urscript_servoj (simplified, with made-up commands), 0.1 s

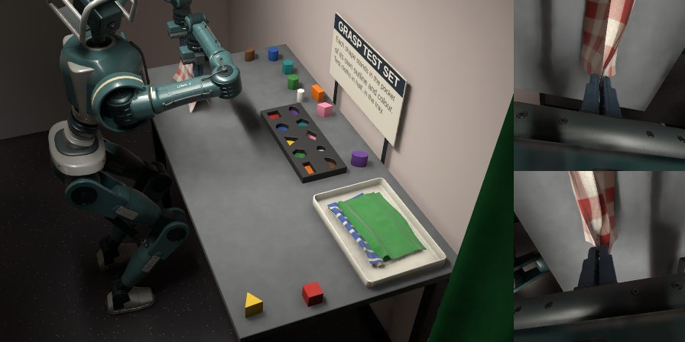R joints 98 12 -81 105 102 -98 7, 343 26 127, -2 0 -100, 100 -2 -2, 3. L joints 115 59 -99 126 108 -93 -24, 349 220 126, -1 0 -100, -100 1 1, 4. Torso joints 267. Base. Camera -94 -1715 1247, 27 71 -66, 94 -35 0
right: servoj([1.7050, 0.2012, -1.4057, 1.8372, 1.7739, -1.7137, 0.1160])
right: rq_move(247)
left: servoj([2.0012, 1.0353, -1.7238, 2.1938, 1.8811, -1.6219, -0.4274])
left: rq_move(245)
set_torso([0.267])
set_base([0.000, 0.000, 0.0000])

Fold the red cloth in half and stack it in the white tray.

right: servoj([1.7460, 0.2066, -1.3632, 1.8069, 1.8138, -1.7557, 0.0954])
right: rq_move(244)
left: servoj([2.0398, 1.0073, -1.6810, 2.1579, 1.9454, -1.6736, -0.4216])
left: rq_move(240)
